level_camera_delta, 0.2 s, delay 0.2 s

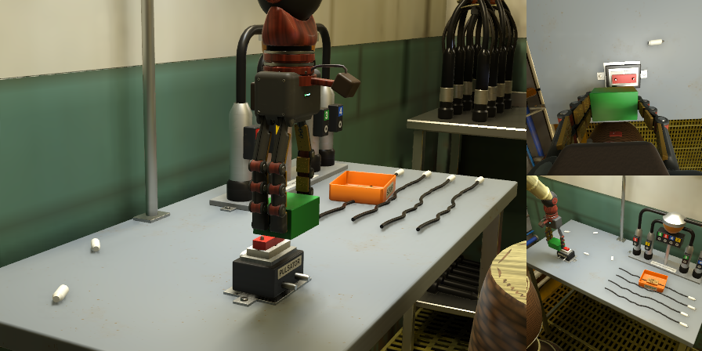R 33 256 954, 0 100 -1, 49 1 87, 82. Base. Camera 1259, 0 22 98, 100 -1 0

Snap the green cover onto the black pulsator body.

R478530541501500500492 B500500500
